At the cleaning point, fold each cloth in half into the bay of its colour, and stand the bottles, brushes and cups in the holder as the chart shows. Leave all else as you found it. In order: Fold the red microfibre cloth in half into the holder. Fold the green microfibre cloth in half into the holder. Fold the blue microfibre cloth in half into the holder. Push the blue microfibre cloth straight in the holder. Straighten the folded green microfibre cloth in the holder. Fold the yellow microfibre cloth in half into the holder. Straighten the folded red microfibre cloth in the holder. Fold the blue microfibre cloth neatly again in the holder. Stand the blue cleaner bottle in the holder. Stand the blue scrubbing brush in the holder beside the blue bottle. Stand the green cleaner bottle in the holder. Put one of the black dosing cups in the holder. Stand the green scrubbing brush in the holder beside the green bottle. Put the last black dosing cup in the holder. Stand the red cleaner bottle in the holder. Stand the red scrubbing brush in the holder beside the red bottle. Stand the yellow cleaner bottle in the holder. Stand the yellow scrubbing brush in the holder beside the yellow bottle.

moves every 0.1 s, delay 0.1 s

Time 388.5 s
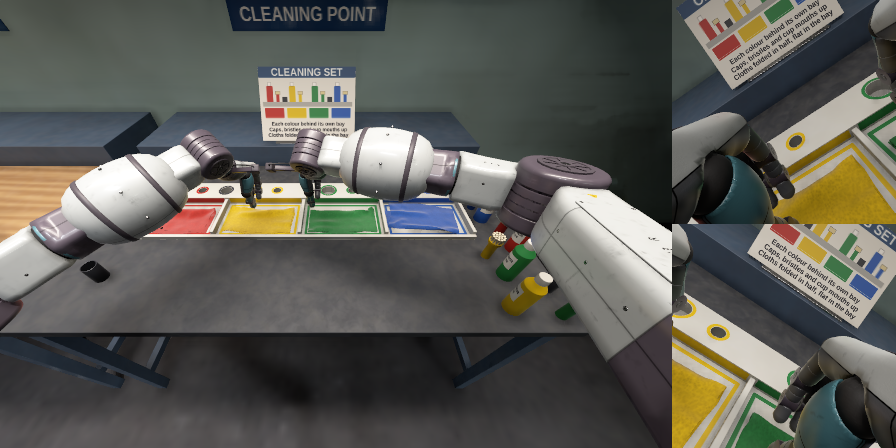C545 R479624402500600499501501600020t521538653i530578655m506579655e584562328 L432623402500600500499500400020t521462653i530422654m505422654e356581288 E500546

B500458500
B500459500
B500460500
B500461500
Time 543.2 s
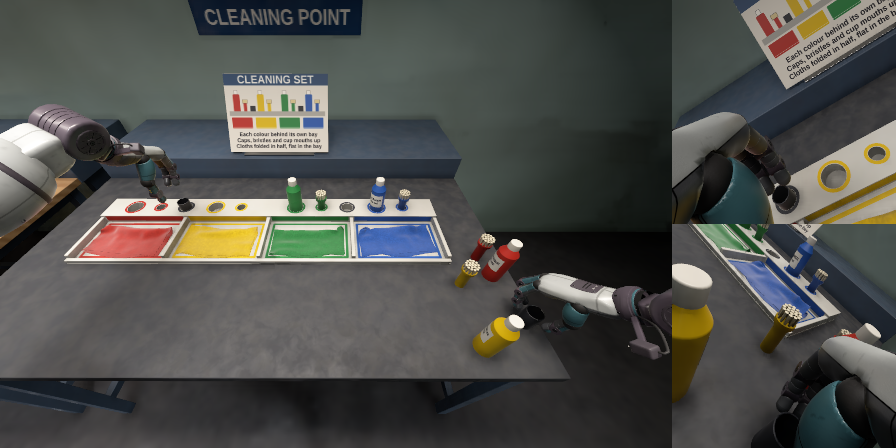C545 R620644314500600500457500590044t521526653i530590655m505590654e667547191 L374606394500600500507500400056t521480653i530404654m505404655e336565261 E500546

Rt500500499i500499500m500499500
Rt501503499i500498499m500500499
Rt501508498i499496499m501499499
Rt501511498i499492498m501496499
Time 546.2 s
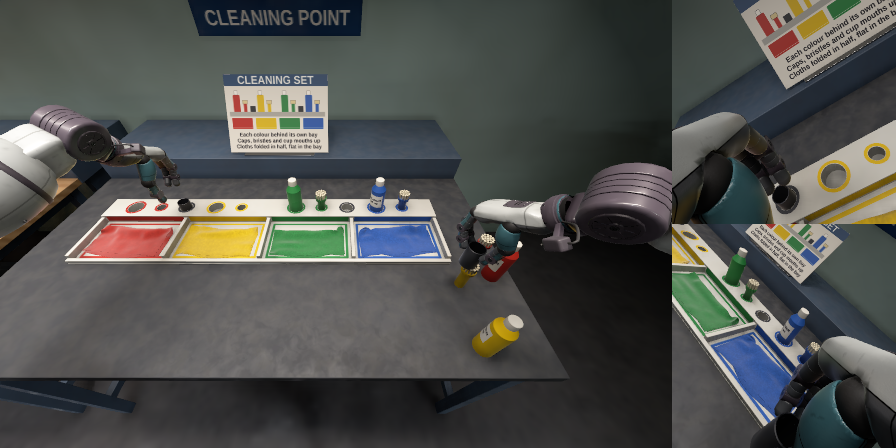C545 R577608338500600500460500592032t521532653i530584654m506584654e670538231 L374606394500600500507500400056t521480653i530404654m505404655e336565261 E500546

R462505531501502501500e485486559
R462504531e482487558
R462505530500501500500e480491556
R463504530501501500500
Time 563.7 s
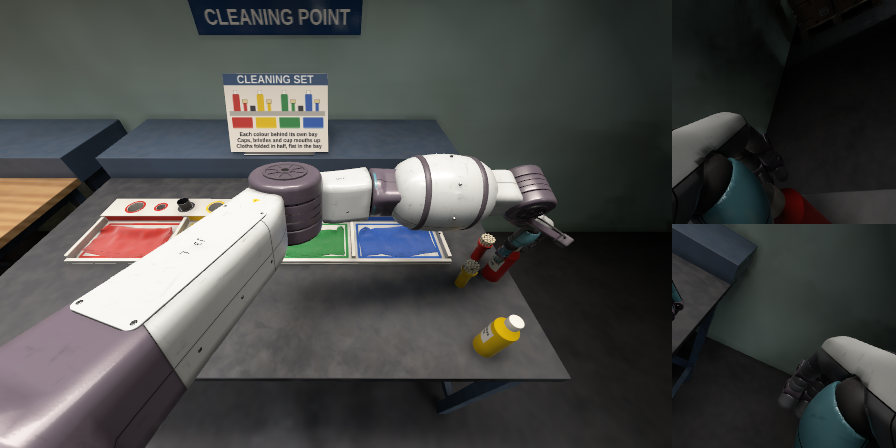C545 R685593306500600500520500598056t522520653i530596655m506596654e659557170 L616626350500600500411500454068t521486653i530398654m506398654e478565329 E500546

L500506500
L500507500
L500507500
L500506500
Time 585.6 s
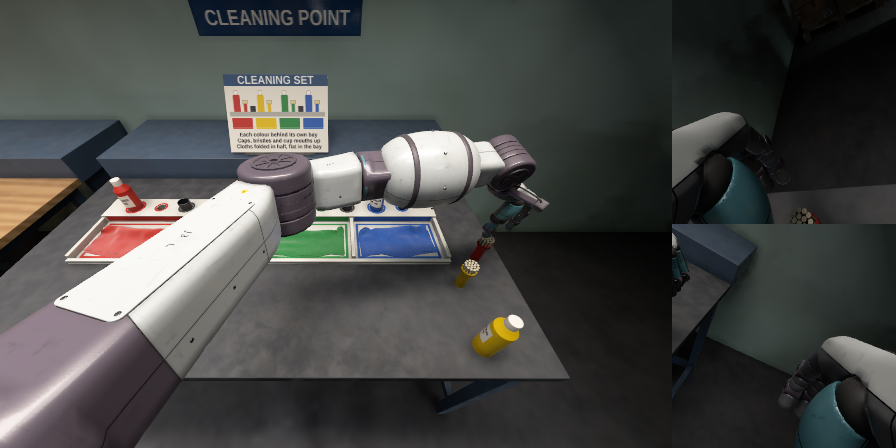C545 R685594306500600500520500598056t522520653i530596655m506596654e659557170 L611619366500600500411500455061t521483653i530401655m506401655e475562331 E500546

L501506501
L501506501
L501507501
L500507501
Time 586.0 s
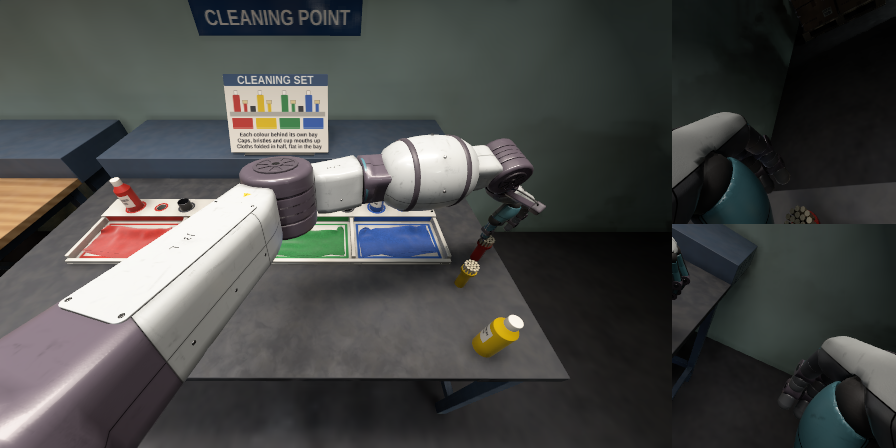C545 R685594306500600500520500598056t522520653i530596655m506596654e659557170 L611621366500600500411500455061t521483653i530401655m506401655e476563330 E500546

L500506500
L500505501
L500506501
L500506500
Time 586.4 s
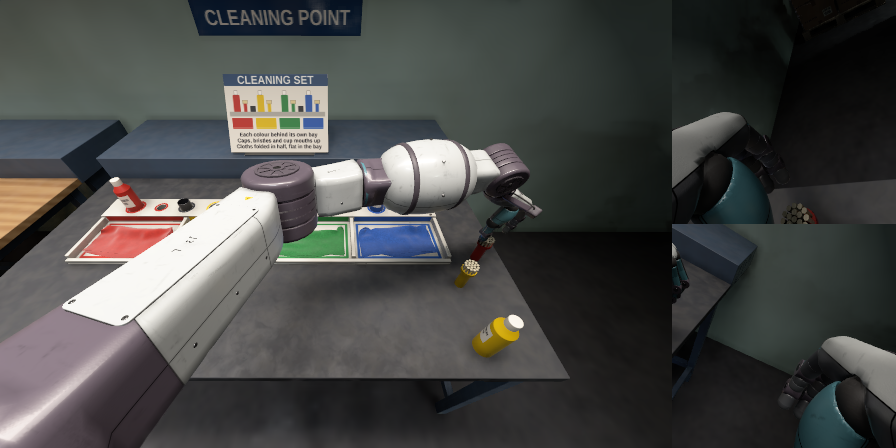C545 R685594306500600500520500598056t522520653i530596655m506596654e659557170 L611624367500600500411500455061t521483653i530401655m506401655e476565330 E500546

L500506500e502499501
L500506500
L500506500
L501506500
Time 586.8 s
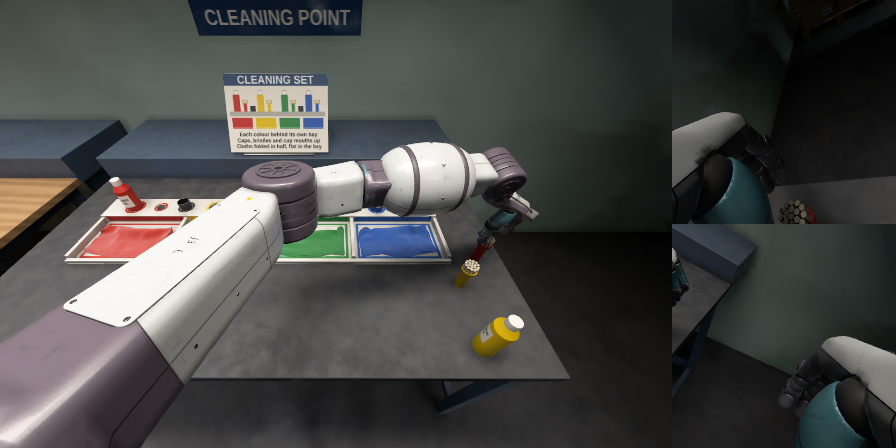C545 R685593306500600500520500598056t522520653i530596655m506596654e659557170 L611626367500600500411500455061t521483653i530401655m506401655e476565330 E500546

L501506500
L500506500
L500506500
L500506500
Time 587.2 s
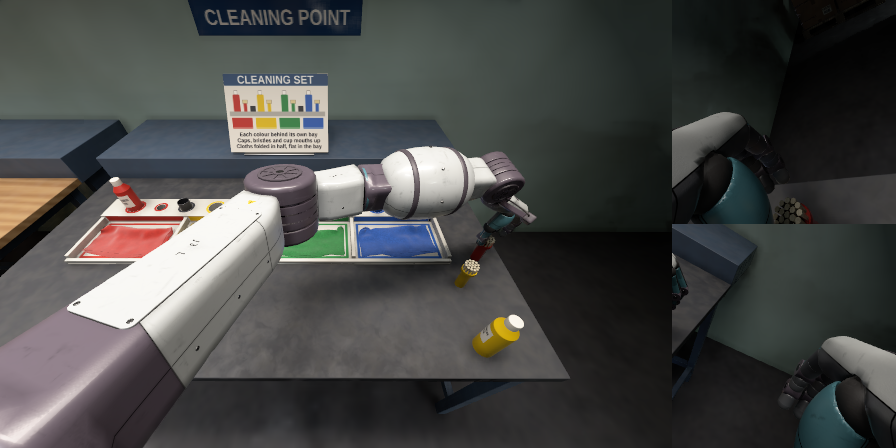C545 R685593306500600500520500598056t522520653i530596655m506596654e659557170 L611629367500600500411500455061t521483653i530401655m506401655e476566330 E500546

L500507500
L500507500
L500507500
L500506500
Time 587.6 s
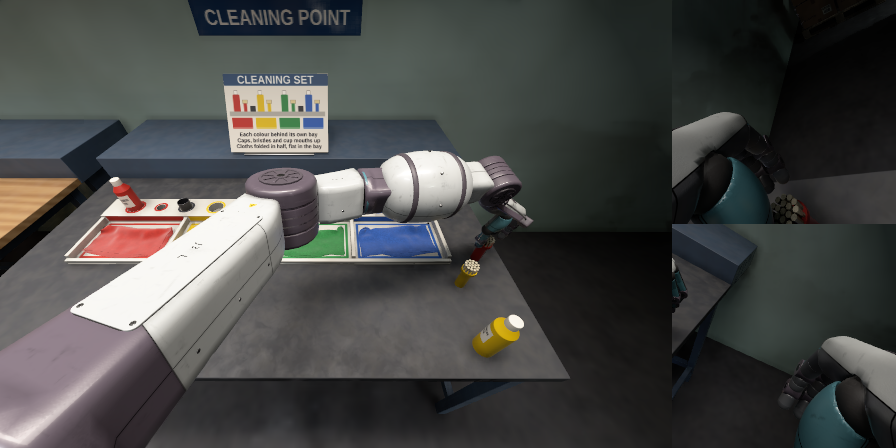C545 R685593306500600500520500598056t522520653i530596655m506596654e659557170 L611631367500600500411500455061t521483653i530401655m506401655e476568329 E500546

hold
L500501500
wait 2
Lt500497500i500503500m500503500
Lt500494500i500507500m500507500
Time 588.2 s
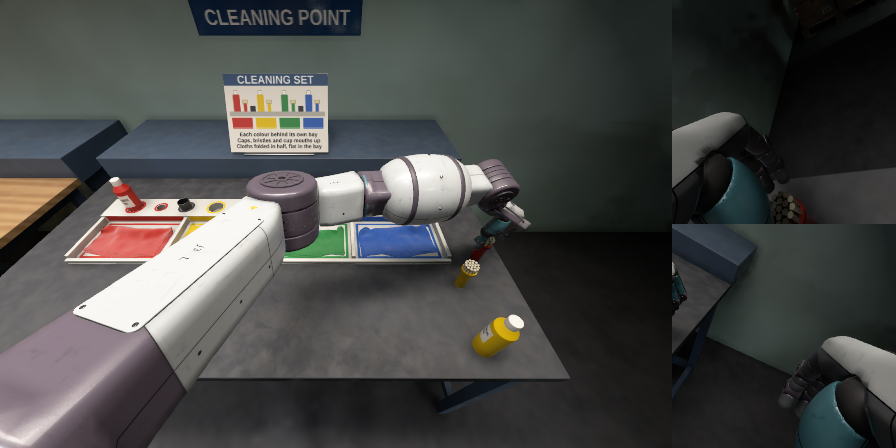C545 R685593306500600500520500598056t522520653i530596655m506596654e659557170 L611633367500600500411500455061t521483653i530401655m506401655e477569329 E500546

Lt500490500i500510500m500510500
Lt500489500i500511500m500511500
Lt500489500i500511500m500511500
Lt500490500i500506500m500505500
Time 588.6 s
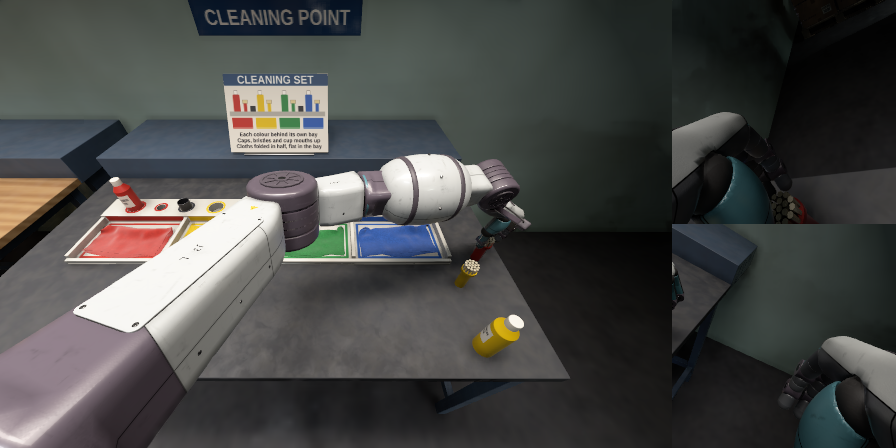C545 R685593306500600500520500598056t522520653i530596655m506596654e659557170 L611633367500600500411500455039t521472653i530413655m506413655e477569329 E500546

Lt500497500i500506500m500505500
Lt500500499i500502499m500501499
Lt501496499i500505499m500503499
Lt501490497i500506498m500503499
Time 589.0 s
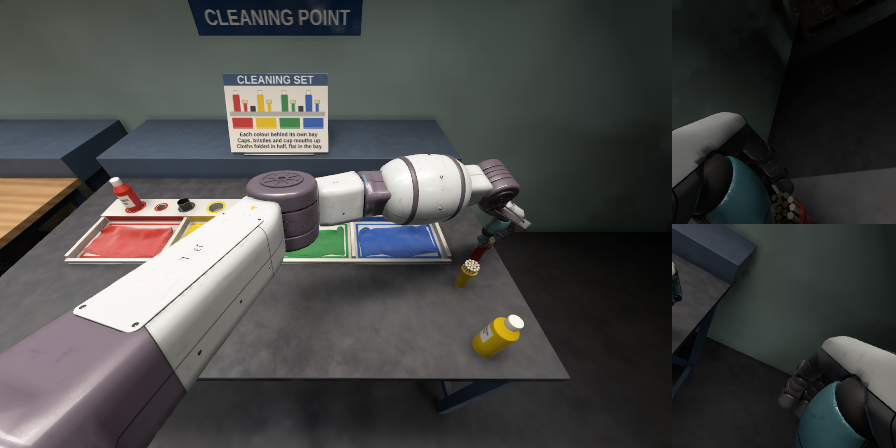C545 R685593306500600500520500598056t522520653i530596655m506596654e659557170 L611633367500600500411500455032t521470653i530418655m506417654e477569329 E500546

Lt501488497i500506498
Lt501488497i500508498m500504499
hold
hold
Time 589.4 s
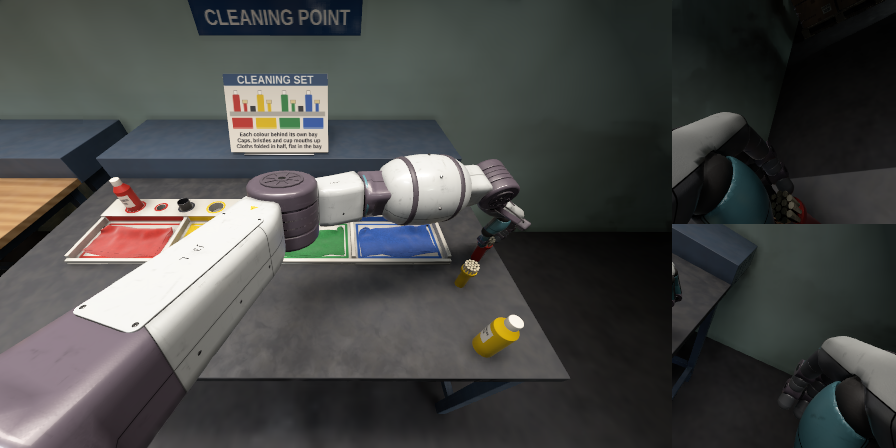C545 R685593306500600500520500598056t522520653i530596655m506596654e659557170 L611633367500600500411500455029t522467653i530418654m506418654e477569329 E500546

L500489500
L498477500
L493463501500499501500e492478507
L487458501e486475509
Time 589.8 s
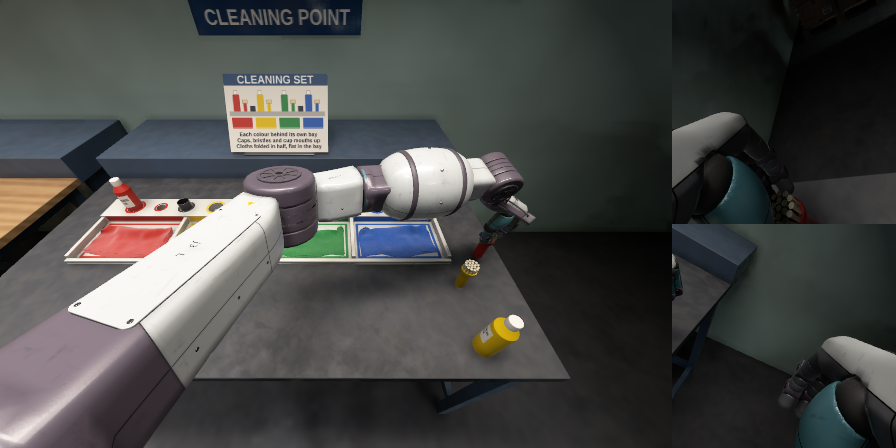C545 R685593306500600500520500598056t522520653i530596655m506596654e659557170 L610627367500600500411500455029t522467653i530418654m506418654e476567329 E500546

L478457502500498500500e476476511
L468465502500497500500e467482510
L459474503499495500500e459487509
L453482504499494500500e453491507
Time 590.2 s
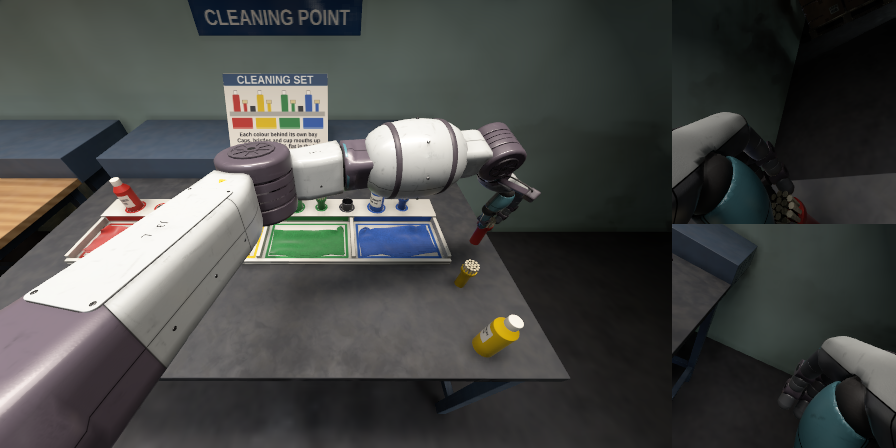C545 R685593306500600500520500598056t522520653i530596655m506596654e659557170 L601612367500600501412500452029t522467653i530418654m506418654e467558334 E500546

L448491504499494501500e450497505
L446495504500493501500e449497503
L445498504499493501500e449498501
L445499504499493500500e449498499
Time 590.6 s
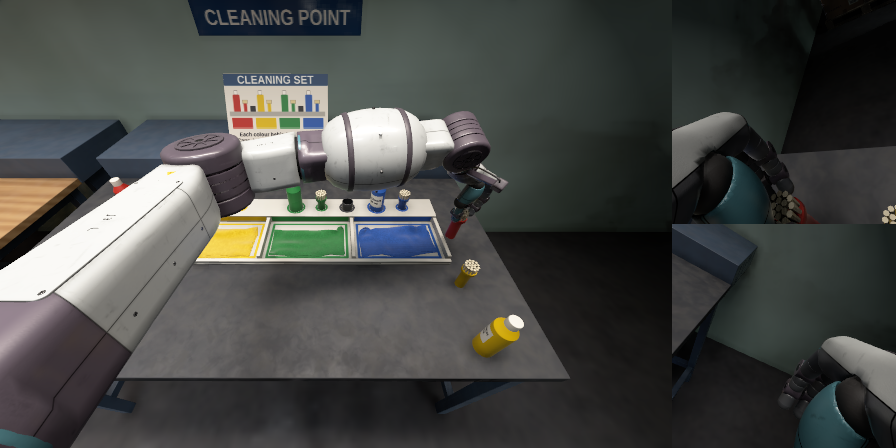C545 R685593306500600500520500598056t522520653i530596655m506596654e659557170 L580608369500600501417501444029t522467653i530418654m506418654e448555336 E500546

L445499504499493500500e449499496
L445498504499493501500e450498494
L445498504499494501500e452498492
L445498504499494501500e452498490
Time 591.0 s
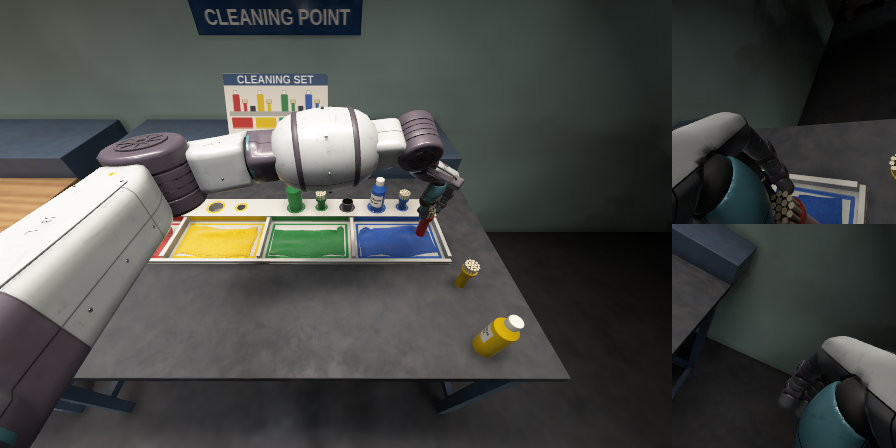C545 R685593306500600500520500598056t522520653i530596655m506596654e659557170 L558606370500600500423500436029t522467653i530418654m506418654e427555335 E500546

L445498504500493501500e452498488
L445499504500493501500e453498486
L446500504499493500500e454498484
L446500506499493500500e455497482
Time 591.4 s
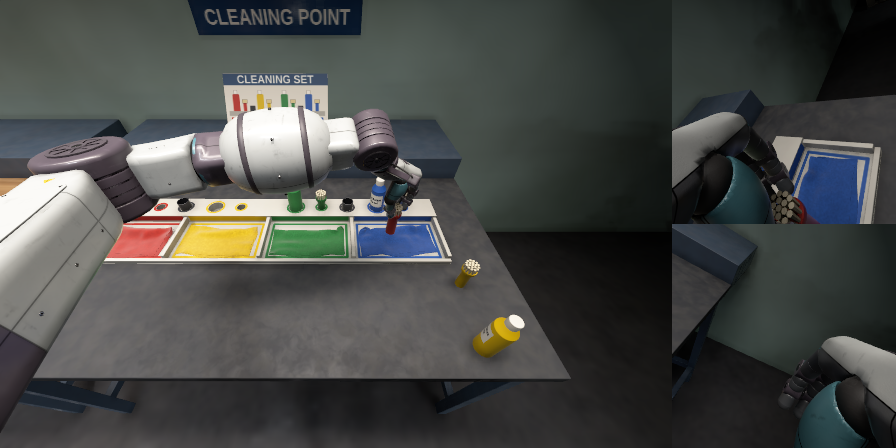C545 R685593306500600500520500598056t522520653i530596655m506596654e659557170 L536606372500600501429500430029t522467653i530418654m506418654e407554330 E500546

L446501506499493501500e457498481
L446500506500493501500t500490498m501505498e458498479
L446500505500493501500e459498478
L445500506500493500500e459497476
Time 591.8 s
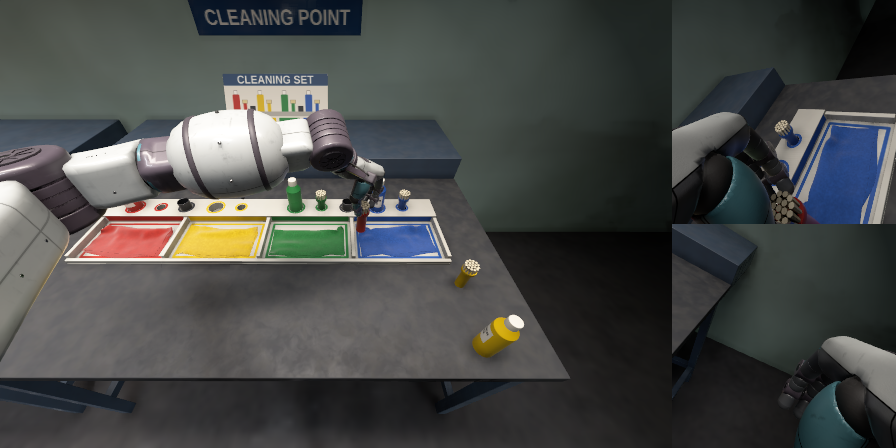C545 R685593306500600500520500598056t522520653i530596655m506596654e659557170 L514606374500600500436500423029t522467653i530419654m506418654e389554323 E500546

L445501505499493500500e461497475
L445500506499493500500e464496474
L446500506500493501500e465496473
L446501506500493501500e467496472
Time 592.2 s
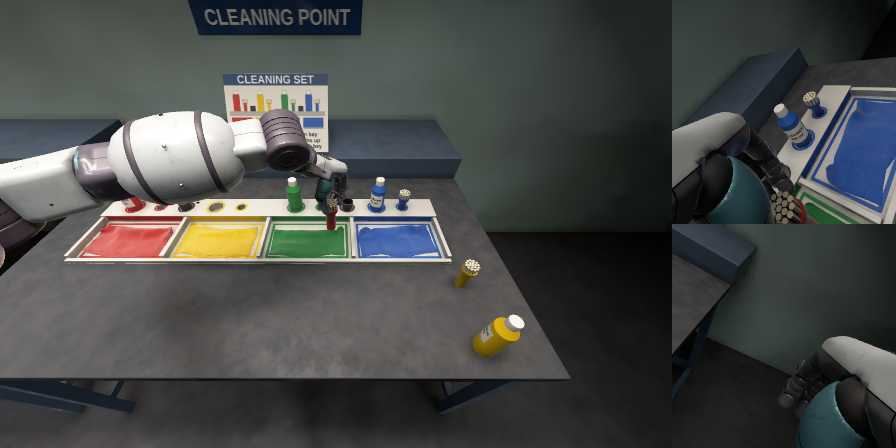C545 R685593306500600500520500598056t522520653i530596655m506596654e659557170 L492606377500600500444500417029t522468653i530419654m506418654e373553312 E500546

L446500505500493501500e468496471
L446500506500493500500e469496470
L446501506499493500500e470495470
L446500506499493500500
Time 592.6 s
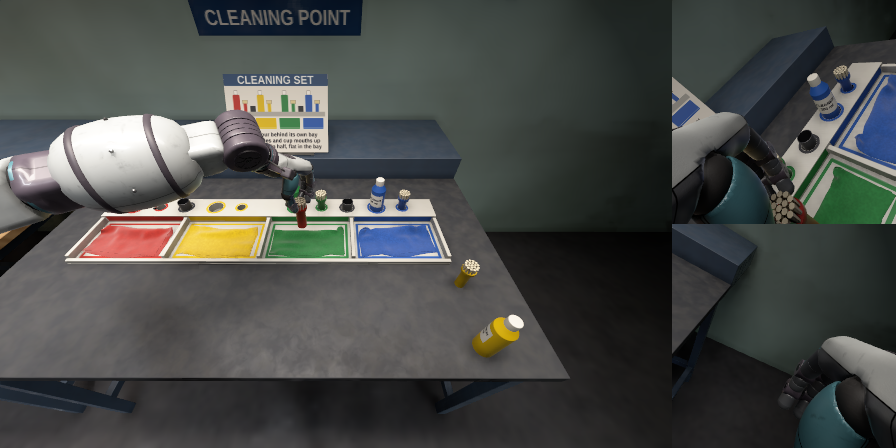C545 R685594306500600500520500598056t522520653i530596655m506596654e659557170 L471607379500600500453500412029t522468653i530419654m506418654e359552301 E500546

L446499506500493501500
L445500505500493501500
L445500505500492500500e478495470
L445500505500492500500e480493471
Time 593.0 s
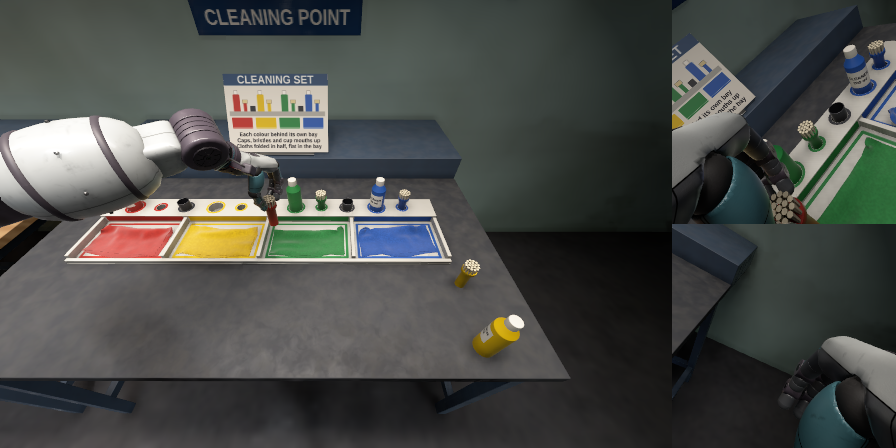C545 R685593306500600500520500598056t522520653i530596655m506596654e659557170 L449606381500600500462500408029t522468653i530419654m506418654e349550288 E500546

L446501506500493501500e482495472
L446500506500493501500e483495472
L446501506500493500500e485494474
L446500505500493500500
